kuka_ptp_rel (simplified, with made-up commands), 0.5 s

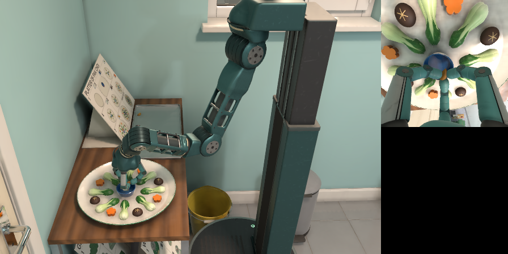R joints -27 18 100 -36 -97 -126, 479 132 46, 0 -1 -100, -78 62 0, 11, tips 0 -15 136, 12 7 137, -11 7 136. Torso joints 646. Base. Camera 300 1148 935, -3 -84 -54, -100 3 1

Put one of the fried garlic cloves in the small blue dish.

PTP_REL {A1 -0.28, A2 -0.75, A3 -2.50, A4 0.17, A5 2.66, A6 1.64}
GRIP(8.3)
SET_index({index_x 1.2, index_y 0.1, index_z 0.6})
SET_middle({middle_x -1.1, middle_y 2.1, middle_z 2.4})
